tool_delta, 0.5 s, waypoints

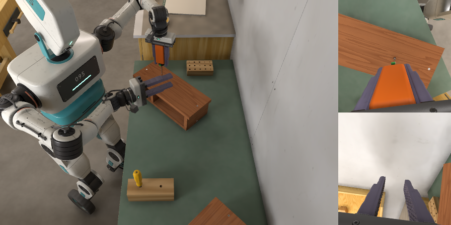R -8 862 857, 89 0 46, 0 100 0, 40. L -46 934 1054, 1 100 -1, -95 1 33, 42. Base. Camera 1180, -1 78 62, 100 1 0

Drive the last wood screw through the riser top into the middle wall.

R500501501500501501500 L500500504499500500490 B499500500
